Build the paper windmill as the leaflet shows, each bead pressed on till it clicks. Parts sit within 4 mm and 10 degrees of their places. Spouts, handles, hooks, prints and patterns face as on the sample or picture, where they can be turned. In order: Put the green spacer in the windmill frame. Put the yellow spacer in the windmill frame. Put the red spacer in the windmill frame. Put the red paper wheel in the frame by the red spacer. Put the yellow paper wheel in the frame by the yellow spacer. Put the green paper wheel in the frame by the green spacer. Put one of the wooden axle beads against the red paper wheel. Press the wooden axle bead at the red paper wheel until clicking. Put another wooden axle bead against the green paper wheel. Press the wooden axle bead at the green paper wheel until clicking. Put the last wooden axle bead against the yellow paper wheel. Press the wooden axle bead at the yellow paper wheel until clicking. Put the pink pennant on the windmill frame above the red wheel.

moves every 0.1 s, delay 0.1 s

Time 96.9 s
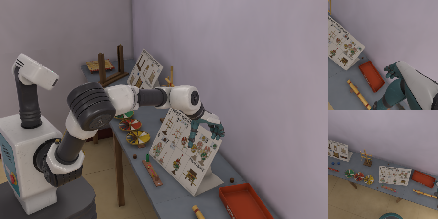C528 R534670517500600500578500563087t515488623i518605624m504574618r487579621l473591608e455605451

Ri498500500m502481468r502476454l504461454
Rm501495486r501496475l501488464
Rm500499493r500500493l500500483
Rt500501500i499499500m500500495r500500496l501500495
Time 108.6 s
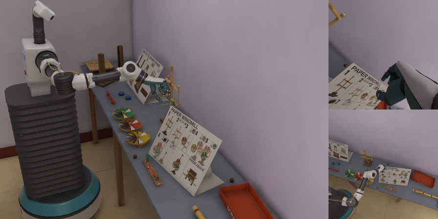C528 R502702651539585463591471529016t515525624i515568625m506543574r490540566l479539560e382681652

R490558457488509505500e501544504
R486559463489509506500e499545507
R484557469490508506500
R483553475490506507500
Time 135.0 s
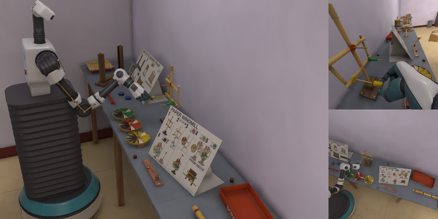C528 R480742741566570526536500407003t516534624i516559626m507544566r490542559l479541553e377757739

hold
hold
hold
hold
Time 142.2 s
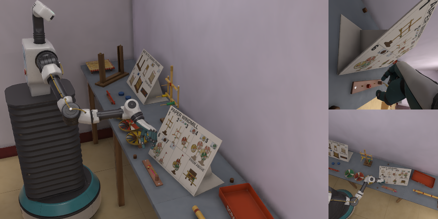C528 R481761635491579439597494478016t515525625i515569625m506543574r490540567l479539559e381728666

R504530470491494506500
R501525484
R500517496498499500500
R499507501
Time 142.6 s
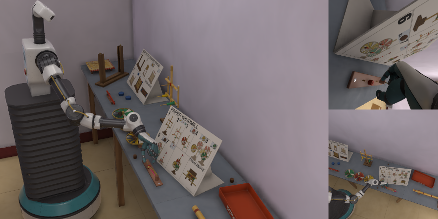C528 R483772624490571431599500486016t515525625i515569625m506543574r490540567l479539559e384732672

hold
hold
hold
hold
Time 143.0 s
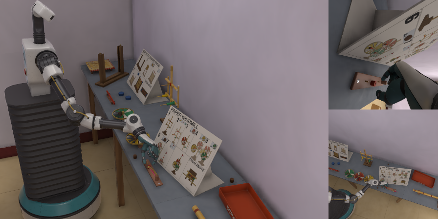C528 R483773624490571430599500486016t515525625i515569625m506543574r490540567l479539559e384733673

hold
hold
hold
hold
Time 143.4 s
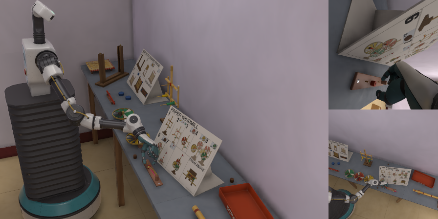C528 R483773624490571430599500486016t515525625i515569625m506543574r490540567l479539559e384733673

hold
hold
R498500501t500504499i500497499r500500499
R498504501t501508498i501493498m500500498r500500497l500500498
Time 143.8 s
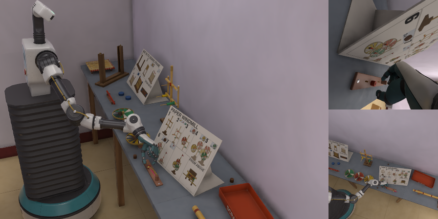C528 R483773624490571430599500486016t515525625i515569625m506543574r490540567l479539559e384733673

R498508501t500502500i500498500m500501500r500500499l500499500
R498511501t500504499i500496499m500500499r500500499l500500499
R499510501t499498501i499503501m500500501r500500501l500500501
R499506501t500504499i500497499m500500499l501500500
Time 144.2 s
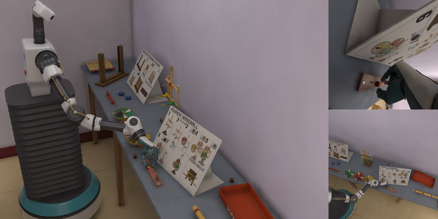C528 R482778624490571430599500486009t515530624i516564624m506544573r491540565l478539558e385735675

Rt500499501i500502501m500500501l501500501
R498499501t500504499i500496499m500500499r500500499l501500500
R498498500t500499501i500502501m500500501r500500501l500500501
Rt500505499i500496499m500500499r500500499l500500499
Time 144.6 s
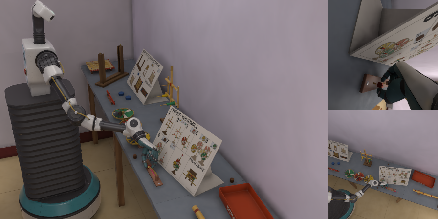C528 R483779624490571430599500486007t515532624i516564624m506543573r491540565l479539559e385736676

Rt500502501i500499501m500500502r500500501l500500501
Rt500503501i500497501m500500501
Rt500497501l500500501
Ri500495500
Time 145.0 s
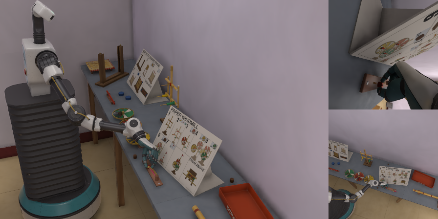C528 R482779624490571430599500486005t515533625i516563626m506543574r491540566l479539560e385736676

Rt500505499i500496499l500500499
Rt501510497i501493497m500500498r499500498l500500498
Rm500500497r500500497l500500497
Rt500509498i501492498m500500497
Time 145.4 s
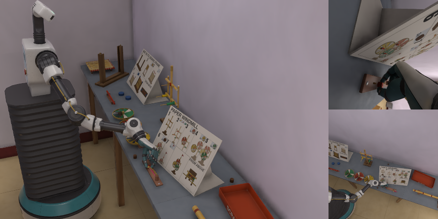C528 R483779624490571430599500486002t515535624i516560625m506543573r490540565l479539559e385736676

Rt500508498i501491498m500500497r500500497l501500497
Rt500505499i501493498m500500497r500500497
Rt500504499i501494498m500500497l501501498
Rm500500497r500501498l500501498
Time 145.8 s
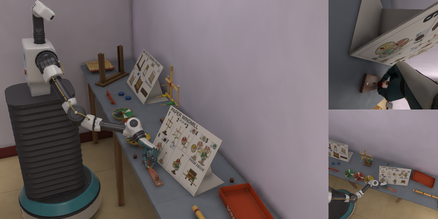C528 R483779624490571430599500486002t515535624i516560625m506544569r490540561l479539555e385736676

Ri501495499
Rm500501498
hold
hold
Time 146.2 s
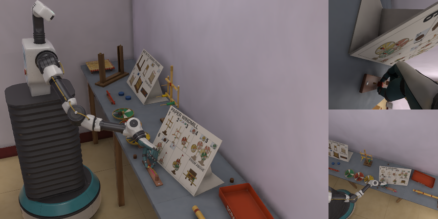C528 R483779624490571430599500486002t515535624i516560625m507544567r490541560l479540554e385736676

hold
hold
hold
hold
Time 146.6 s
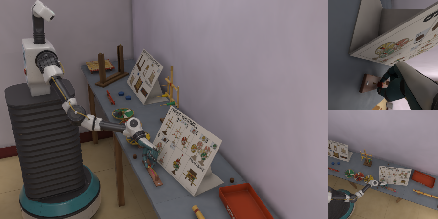C528 R483779624490571430599500486003t515535624i516560625m507545566r490541560l479540554e385736676

hold
R498490500
R498480502
R499466511502501498500
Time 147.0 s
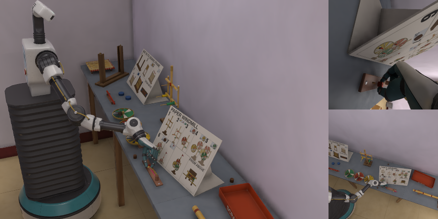C528 R482777624490571430599500486003t515535624i516560625m507545566r490541560l479540554e385735676

R498457522506503495500
R497455534511507491500t501506498i500494498r499501499
R496459542516510488500t502507498i501493498l500501499
R496464547518511486500t502509497i501492497m500500499r500501498
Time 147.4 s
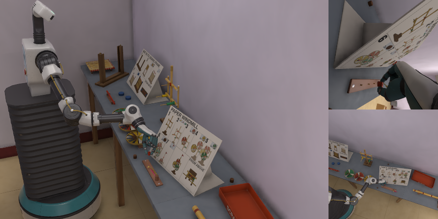C528 R482762634493578438598493479002t515535624i516560625m507545566r490541559l479540554e382730668

R496467549519512485500t501510497i501491497m500500498r500501498l500501498
R496470549519512485500t501511497i501490497m500500497r500501498
R495471549520512484500t501512496i502489496r500501498
R494473549520512485500
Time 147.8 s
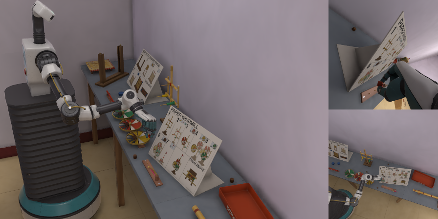C528 R482750654503592461590480461001t516536624i516560625m507545564r490542557l478541552e380725664

R494474549519512485500t501511497l500500499
R495474550519512485500
R495475549519511486500t500509497i501490497
R495475549519511486500t501511497i502489497
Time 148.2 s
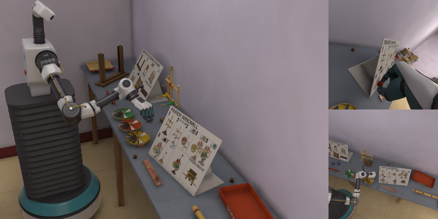C528 R480741675520597484576475441001t516536624i516559625m507545563r490543556l478541551e381727666

R495476548519511486500t500509497i501491497
R496477549520512486500t500508498i501492498
R497477549520512486500t500509497i501490497
R498477549519511486500t501508497i502492497
